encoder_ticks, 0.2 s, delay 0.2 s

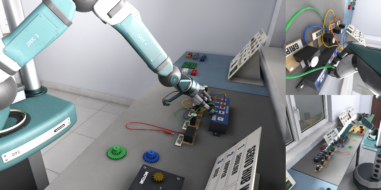R joints -51 41 99 -18 -66, 516 516 66, 77 7 -63, -13 99 -5, 2, tips 15 35 125, 16 59 126, 7 44 65. Torso joints 491. Base. Camera 636 -205 452, -46 77 -44, 86 52 1
1473,2517,3178,1841,1292,2,15,35,125,16,59,126,7,44,65,491,0,0,2048

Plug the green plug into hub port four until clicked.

1476,2520,3204,1744,1274,0,16,46,121,18,49,123,7,45,63,491,0,0,2048
